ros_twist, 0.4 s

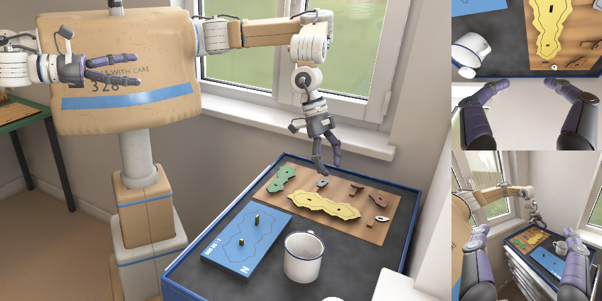R 280 -6 428, 12 99 -7, 99 -12 -8, 126, tips 0 -74 146, 0 74 147. L 451 432 169, 44 15 -89, -51 85 -11, 56, tips 0 36 136, 0 -36 137. Base. Camera 1065 -91 649, -82 31 -49, 36 93 0

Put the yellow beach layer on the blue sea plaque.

right_twist: {linear: {x: 0.001, y: 0.001, z: 0.000}, angular: {x: 0.00, y: 0.00, z: 0.00}}
right_gripper: {position: 0.126}
right_thumb: {thumb_x: 0.000, thumb_y: 0.000, thumb_z: 0.000}
right_index: {index_x: 0.000, index_y: 0.000, index_z: 0.000}
left_twist: {linear: {x: -0.056, y: 0.052, z: -0.207}, angular: {x: -0.22, y: 0.69, z: -0.03}}
left_gripper: {position: 0.056}
left_thumb: {thumb_x: 0.000, thumb_y: 0.000, thumb_z: 0.000}
left_index: {index_x: 0.000, index_y: 0.000, index_z: 0.000}
cmd_vel: {linear: {x: 0.000, y: 0.000}, angular: {z: 0.000}}
